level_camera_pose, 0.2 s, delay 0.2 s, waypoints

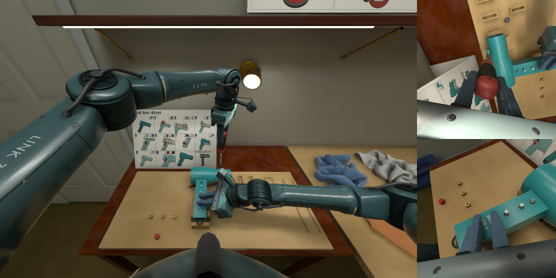R -24 476 258, -79 57 22, 26 0 96, 14. L 54 319 425, 0 100 0, -46 0 -89, 31. Base. Head 0 38. Camera 1290, 0 61 79, 100 0 0
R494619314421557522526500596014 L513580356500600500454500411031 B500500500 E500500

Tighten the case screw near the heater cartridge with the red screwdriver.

R494619314421558522526500596014 L514580356500600500418500443000
